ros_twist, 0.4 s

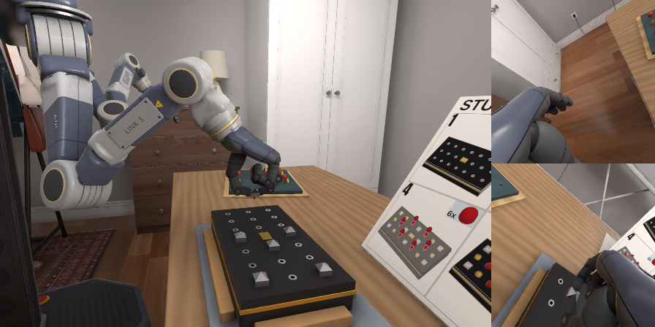R 376 -543 82, 0 0 -100, 95 -31 0, 4, tips 18 33 106, 18 60 108, 6 45 63, -10 42 56, -22 42 51. L 402 175 194, 0 -1 -100, -100 0 0, 96, tips 15 12 123, 21 -106 124, 4 -106 125, -13 -107 122, -28 -104 102. Base. Camera 108 -942 248, 51 83 -21, 85 -52 0

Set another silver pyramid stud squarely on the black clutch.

right_twist: {linear: {x: -0.057, y: -0.117, z: -0.023}, angular: {x: 0.00, y: 0.00, z: 0.00}}
right_gripper: {position: 0.000}
right_thumb: {thumb_x: 0.000, thumb_y: 0.000, thumb_z: 0.000}
right_index: {index_x: 0.000, index_y: 0.000, index_z: 0.000}
right_middle: {middle_x: 0.000, middle_y: 0.000, middle_z: 0.000}
right_ring: {ring_x: 0.000, ring_y: 0.000, ring_z: 0.000}
right_little: {little_x: 0.000, little_y: 0.000, little_z: 0.000}
left_twist: {linear: {x: 0.000, y: 0.000, z: 0.000}, angular: {x: 0.00, y: 0.00, z: 0.00}}
left_gripper: {position: 0.096}
left_thumb: {thumb_x: 0.000, thumb_y: 0.000, thumb_z: 0.000}
left_index: {index_x: 0.000, index_y: 0.000, index_z: 0.000}
left_middle: {middle_x: 0.000, middle_y: 0.000, middle_z: 0.000}
left_ring: {ring_x: 0.000, ring_y: 0.000, ring_z: 0.000}
left_little: {little_x: 0.000, little_y: 0.000, little_z: 0.000}
cmd_vel: {linear: {x: 0.000, y: 0.000}, angular: {z: 0.000}}
